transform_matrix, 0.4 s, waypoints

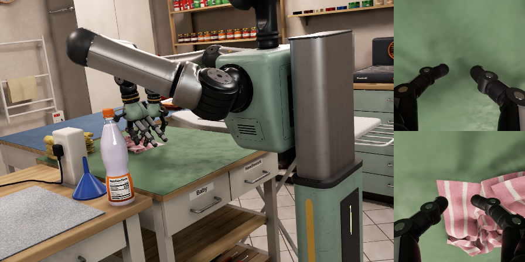R 744 -130 914, 13 -1 -99, 10 99 0, 28, tips 0 -24 145, 23 103 129, 0 22 147, -23 102 129. L 505 146 982, 0 -11 -99, 100 -1 0, 27, tips 0 23 145, 23 -103 129, 0 -21 146, -23 -103 129. Base. Camera -626 1034 1347, 67 -70 -24, -73 -67 -10
right matrix: -0.987 0.104 0.125 0.744 0.103 0.995 -0.010 -0.130 -0.126 0.003 -0.992 0.914; gripper: 0.028; thumb: 0.000 -0.024 0.145; index: 0.023 0.103 0.129; middle: 0.000 0.022 0.147; ring: -0.023 0.102 0.129
left matrix: 0.011 1.000 0.002 0.505 0.994 -0.011 -0.111 0.146 -0.111 0.003 -0.994 0.982; gripper: 0.027; thumb: 0.000 0.023 0.145; index: 0.023 -0.103 0.129; middle: 0.000 -0.021 0.146; ring: -0.023 -0.103 0.129
base: 0.000 0.000 0.000

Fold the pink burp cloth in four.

right matrix: -0.983 0.140 0.121 0.750 0.139 0.990 -0.016 -0.130 -0.122 0.001 -0.993 0.890; gripper: 0.029; middle: 0.000 0.023 0.147
left matrix: 0.011 1.000 0.002 0.505 0.994 -0.011 -0.110 0.145 -0.110 0.003 -0.994 0.982; thumb: 0.000 0.024 0.145; index: 0.023 -0.102 0.130; middle: 0.000 -0.021 0.147; ring: -0.023 -0.102 0.129
